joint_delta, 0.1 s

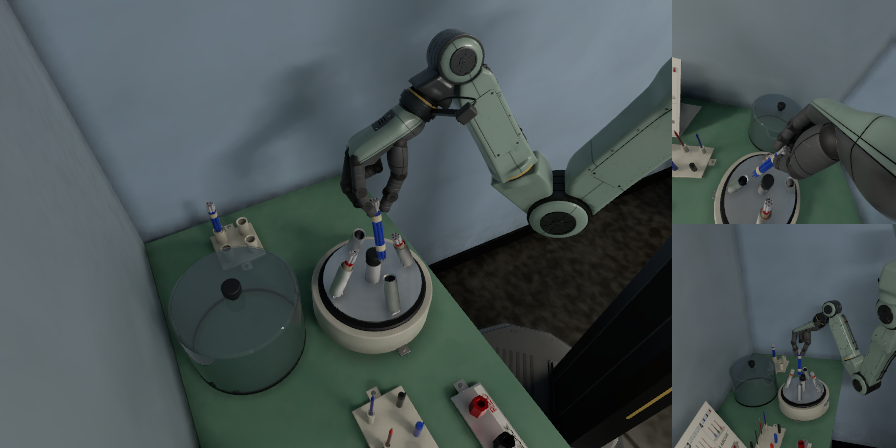R joints 3 13 131 30 -110 0, 523 107 1119, -11 28 -95, 93 37 0, 7, tips 20 44 149, 31 68 150, 7 71 150, -14 52 67. Torso joints 752. Base. Camera 448 626 1669, 18 -63 -76, -97 -26 -2

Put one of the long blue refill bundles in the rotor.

R497475497507514492493t502516494i498491497m500491496r500500500
